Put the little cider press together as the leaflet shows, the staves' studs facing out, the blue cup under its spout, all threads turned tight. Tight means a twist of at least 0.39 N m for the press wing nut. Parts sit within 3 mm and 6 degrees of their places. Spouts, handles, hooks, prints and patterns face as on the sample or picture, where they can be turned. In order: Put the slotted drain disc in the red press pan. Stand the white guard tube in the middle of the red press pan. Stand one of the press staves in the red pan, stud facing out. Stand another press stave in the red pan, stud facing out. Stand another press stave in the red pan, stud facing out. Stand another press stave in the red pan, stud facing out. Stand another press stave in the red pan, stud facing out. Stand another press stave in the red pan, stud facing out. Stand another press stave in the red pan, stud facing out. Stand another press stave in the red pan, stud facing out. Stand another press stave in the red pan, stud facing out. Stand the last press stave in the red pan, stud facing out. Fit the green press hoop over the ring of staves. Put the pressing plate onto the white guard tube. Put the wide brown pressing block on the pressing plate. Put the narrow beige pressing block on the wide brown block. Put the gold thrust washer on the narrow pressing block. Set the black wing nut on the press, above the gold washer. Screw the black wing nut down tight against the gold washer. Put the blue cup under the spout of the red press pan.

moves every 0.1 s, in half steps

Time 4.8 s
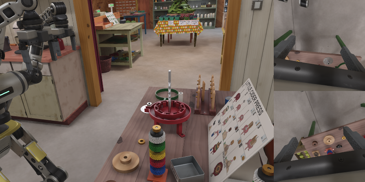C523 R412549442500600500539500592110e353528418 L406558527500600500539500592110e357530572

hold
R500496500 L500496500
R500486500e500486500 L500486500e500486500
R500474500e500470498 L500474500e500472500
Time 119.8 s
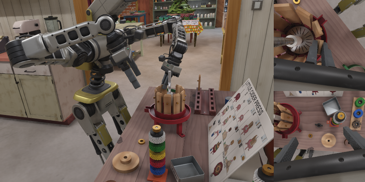C523 R500564427543590499497500400110e407532421 L529605500460591486466500594011e556538578

hold
hold
L501498502
L507486503
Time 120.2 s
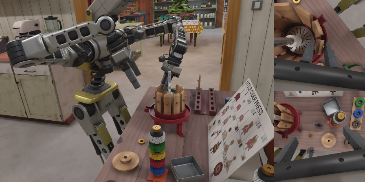C523 R500564427543590499497500400110e407532421 L529605500460591486466500594024e556538578

L514474507499498498500
L530466521499494498500
L546466542500488500500
L565486567501478502500
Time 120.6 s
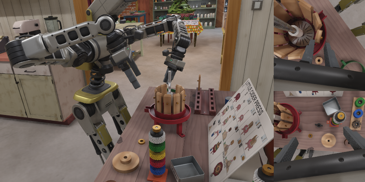C523 R500564427543590499497500400110e407532421 L535599505461591483461500592024e556536585

L575508587500470500500e494508601
L578518595500468500500e486510604
L578518595500468500500e480516598
L581518595500466500500e475518590
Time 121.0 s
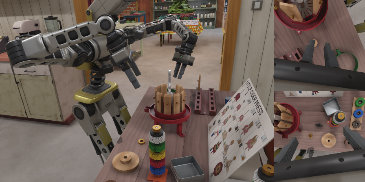C523 R500564427543590499497500400110e407532421 L552601525466591474440500580024e553539608

L581520595500466500504e471516581
L581520595500468500500
L581520595502468499500
L581520595503466501500
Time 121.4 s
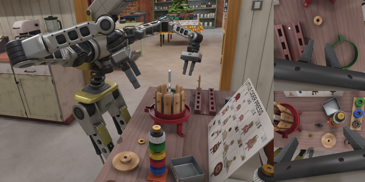C523 R500564427543590499497500400110e407532421 L571605546474590466422501562028e546543624

L579518596501466502500
L581518595500468500500
L579518592502468499500
L569520581502472499500e488506515
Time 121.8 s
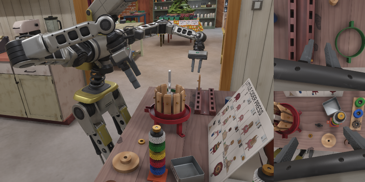C523 R500564427543590499497500400110e407532421 L588610567482590461409500541028e542547632

L556520568502478499500e496504505
L534522542502486499500e500504500
L518522517500492500500e501502497
L506516506e502504499
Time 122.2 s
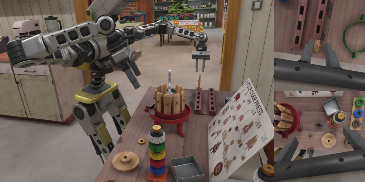C523 R500564427543590499497500400110e407532421 L597614578487590459404500529028e541548632

Le498504501
hold
hold
hold
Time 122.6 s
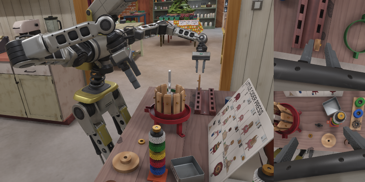C523 R500564427543590499497500400110e407532421 L597615578487591459404500529028e541549632

hold
L502518499500498500500
L501536497500496500500
L501542497
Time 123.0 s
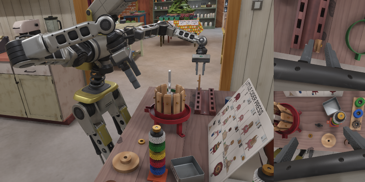C523 R500564427543590499497500400110e407532421 L597619578488591459404499528028e542550632

L500538500
L500524500
L500510500499500498481
hold
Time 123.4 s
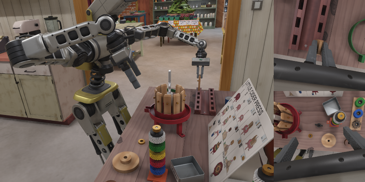C523 R500564427543590499497500400110e407532421 L597625578488590459404500527011e543551631

hold
L500500500502500499497
hold
L501500502500500500497
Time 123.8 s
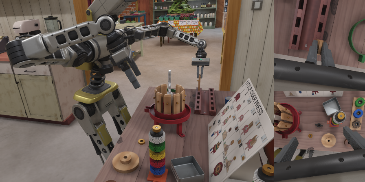C523 R500564427543590499497500400110e407532421 L597625578489591459404500527011e543551631

L501498502
L500486500
L499470498
L491452489500506500500
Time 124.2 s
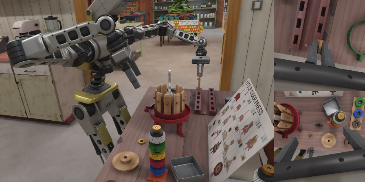C523 R500564427543590499497500400110e407532421 L597620577488591459404500528011e542550632

L481440474500516500500
L457448445500534500500e508478487
L436464415500550500500e519474471
L424472404501556502500
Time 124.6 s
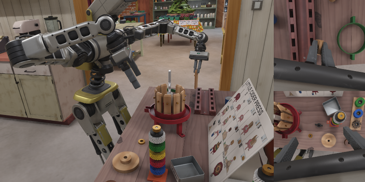C523 R500564427543591499497500400110e407532421 L586610563478591464416501554011e543546629

L423472402501558502500
L424470404500560500500
L424470404500560500500
L425472406500560500500
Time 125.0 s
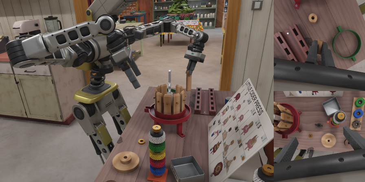C523 R500564427543590499497500400110e407532421 L569603542464591479449500586011e551542617

L426472405498558501500e528474410
L426470405498558501500
L427470406500558500500
L427472406500558500500
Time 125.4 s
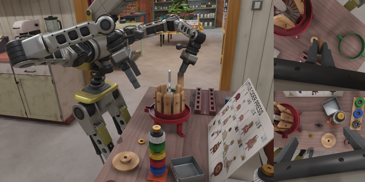C523 R500564427543590499497500400110e407532421 L552597521458591497492500600011e556537595

L431474409500558500500
L439478418498550501500e490488389
L452486429498538501500
L470498450500520500500
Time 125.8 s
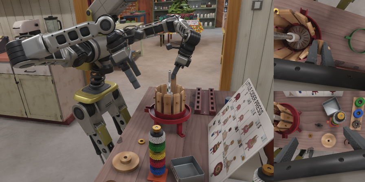C523 R500564427543590499497500400110e407532421 L540593504459591511526500597011e554535571

L487510468500506500500
L496508483
hold
L500500500
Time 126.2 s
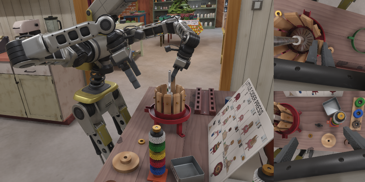C523 R500564427543590499497500400110e407532421 L539594501459591511527500596011e553536566

hold
hold
hold
L500506500
L498512501500502500500
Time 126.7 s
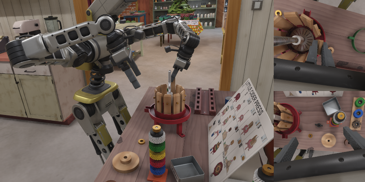C523 R500564427543590499497500400110e407532421 L539595501459591511527500596011e553537566

L498516501
L500516500
L500516500
L500514500
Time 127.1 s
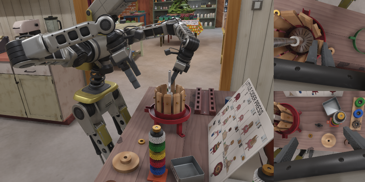C523 R500564427543590499497500400110e407532421 L539598501459591512528500596011e554539566

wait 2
L502500499
hold
L502502499
L502510499
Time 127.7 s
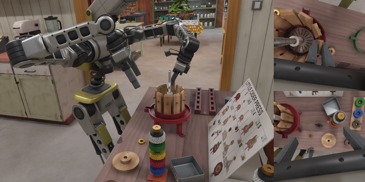C523 R500564427543590499497500400110e407532421 L539600501459590512528500596011e554539565

L502518499
L502522499
L502522499
L502516499
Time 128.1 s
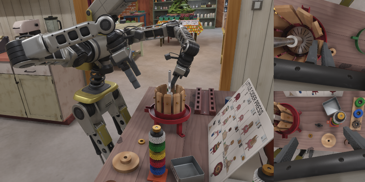C523 R500564427543590499497500400110e407532421 L539604501459590512528500596011e554542565

L502508499
L502504499
L502502499499500498513
hold
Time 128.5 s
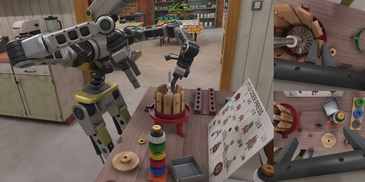C523 R500564427543590499497500400110e407532421 L539605501459591512528500596023e554542565

hold
L498500501500500500500
L500498500
L504488500
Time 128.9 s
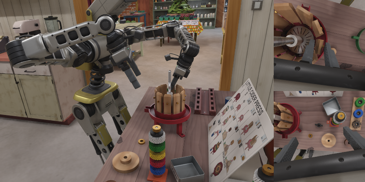C523 R500564427543590499497500400110e407532421 L539605501459591512527500596024e554542565

L510476501500498500504
L515458512499488498500e501470521
L514448529501476497509
L504466557500458496500
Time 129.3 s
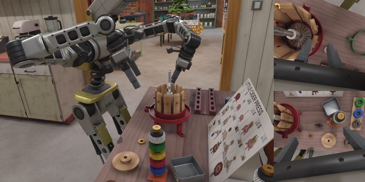C523 R500564427543590499497500400110e407532421 L542597504460591508518500598037e554537570

L493498578498442494500
L489534583500434493500
L489560579503432493500
L491574575503432493500e487512601
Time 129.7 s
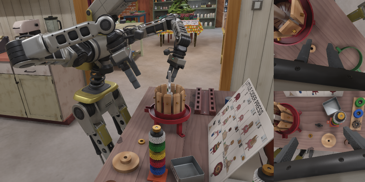C523 R500564427543590499497500400110e407532421 L540605523467594487464500593037e555536597

L493582574503432493500e482516593
L491586575504432495500e478530588
L491588575505434497500e475550583
L493586574507434496500e470564579
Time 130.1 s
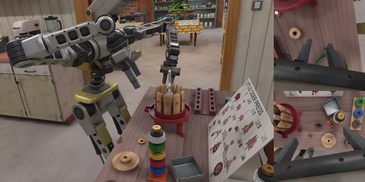C523 R500564427543590499497500400110e407532421 L538624540480595476423500564037e550543617

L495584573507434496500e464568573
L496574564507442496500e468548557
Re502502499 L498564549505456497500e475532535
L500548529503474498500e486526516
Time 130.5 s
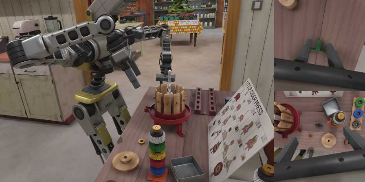C523 R500564427543590499497500400110e407533421 L537640552492596475405500530037e543554630

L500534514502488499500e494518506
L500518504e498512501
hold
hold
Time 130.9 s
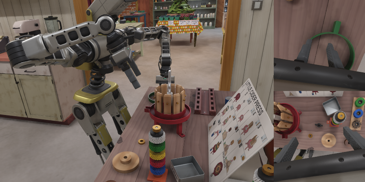C523 R500564427543590499497500400110e407533421 L537643553493597475404500527037e543557631

hold
hold
hold
L494500494
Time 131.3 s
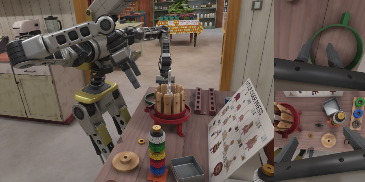C523 R500564427543590499497500400110e407533421 L537643553493597475404500527037e543557631

L484500486
L471500478
L463498469
L458498465
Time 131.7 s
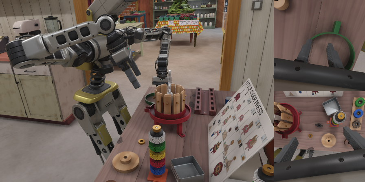C523 R500564427543590499497500400110e407533421 L530643547493597475404500527037e546558626

L458500465501498502500
L468500473
L480500484500500500500
L491500494
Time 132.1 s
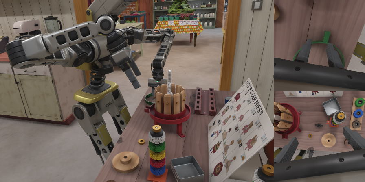C523 R500564427543590499497500400110e407533421 L524643542493597475404500526037e550561619

hold
hold
L490500492
L479500483
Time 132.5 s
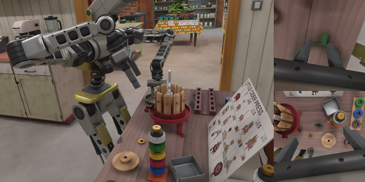C523 R500564427543590499497500400110e407533421 L523643541493597475404500527037e550561618

L477500479
L478500481e513504468
L486500490e507502481
L495500496e503500493
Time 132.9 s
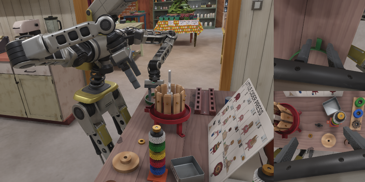C523 R500564427543590499497500400110e407533421 L519643538493597475404500527037e552563612

hold
hold
L501514502
L501530502500502500500
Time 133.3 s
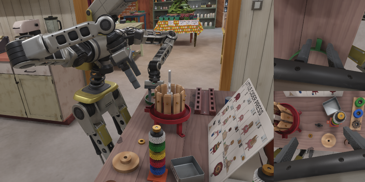C523 R500564427543590499497500400110e407533421 L519645538493597475404500527037e552563611

L500536500
L500534500
L500522500
L500508500500500500472
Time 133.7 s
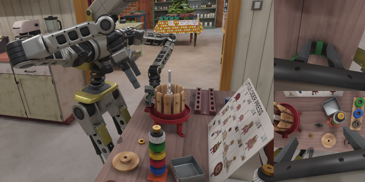C523 R500564427543590499497500400110e407533421 L519651538493597475404500527037e552567610

hold
hold
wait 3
L500498500500500500490
L502486499
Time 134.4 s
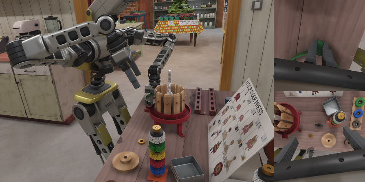C523 R500564427543590499497500400110e407533421 L519651538493597475404500527014e552567610

L501470497
L499450484
L500430467
L500412448500500500500e519454452
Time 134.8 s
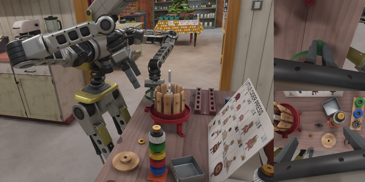C523 R500564427543590499497500400110e407533421 L519638533493597475404500527013e554563608

L502402437
L500396431
L499396429
L500396431
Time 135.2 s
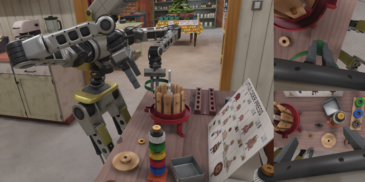C523 R500564427543590499497500400110e407533421 L519615517493597475404500527013e557551595

L502396430e499438436
L502396430
L500396431
L500398431
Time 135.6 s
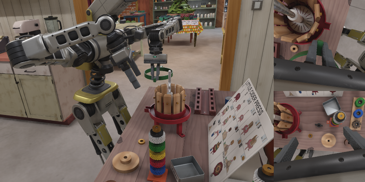C523 R500564427543590499497500400110e407533421 L519592502493597475404500527013e556538582

L502398430
L502400425
L505410420
L514450408
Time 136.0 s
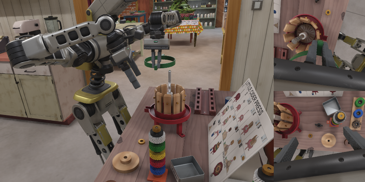C523 R500564427543590499497500400110e407533421 L520571485492597475404499527013e551529567

L525498398
L534548409
L536582427
L529588445
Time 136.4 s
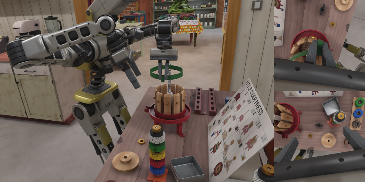C523 R500564427543591499497500400110e407533421 L527583466492596475404499528013e547534551

L523578459
L515560479
L507540493
L503520501
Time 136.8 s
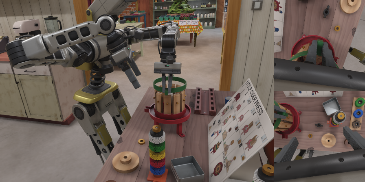C523 R500564427543590499497500400110e407533421 L529594462492596474404500527013e546541547

hold
hold
hold
L499508503502500499500e499496498
L499516503e499498498
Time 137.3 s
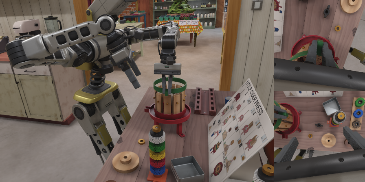C523 R500564427543590499497500400110e407533421 L529595462493596475404500527013e546541547

L498520501
L498520501
L500520500
L501518502503500501500
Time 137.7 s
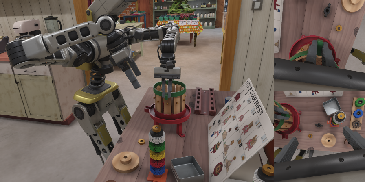C523 R500564427543590499497500400110e407533421 L529600462493596475404500527013e546543547

L501510502
hold
hold
R500512500499498498500 L500508500
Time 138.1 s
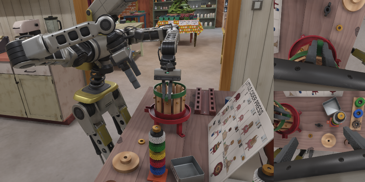C523 R500564427543590499497500400110e407533421 L529601462492597475404499527013e546544546

R500526500500494496490 L500520500
R499548498501490494500 L498524501
R498568497502484492489 L498522501
R498588497501480487500 L500516500
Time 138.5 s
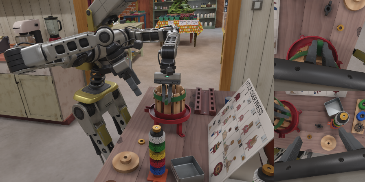C523 R500572426546589502503500400089e404539421 L529605462492597475404500527013e546546546

R498602497502478484489 L500508500
R495608496502476484500
R491610494502474484491 L500502500500500500518
R487610487504474483500
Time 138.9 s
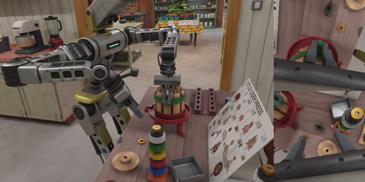C523 R499598425555582513523500403069e397550422 L529607462493597475404500527022e546547546

R481606481505474482500 L500500500
R469598475505476485500 L502490503
R461590473502480489500 L506474506
R459582484502488492500 L518456505
